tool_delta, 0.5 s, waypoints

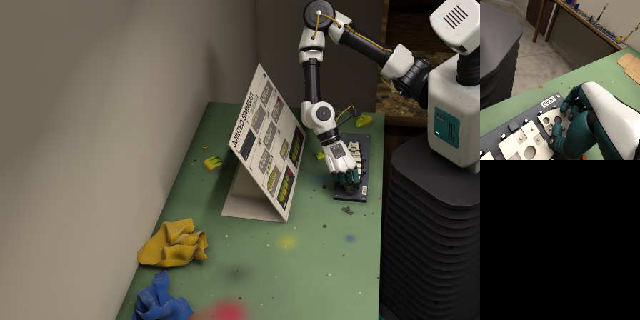R 263 1201 1362, 21 98 0, 29 -7 -95, 11, tips 18 29 107, 17 65 108, 7 44 69, -10 42 61, -22 40 55. Base. Camera 1226, -3 63 78, 100 5 0

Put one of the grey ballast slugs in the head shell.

R501500492500500500501t499501499i500500500m500500505r500500504l500500503 B500500500
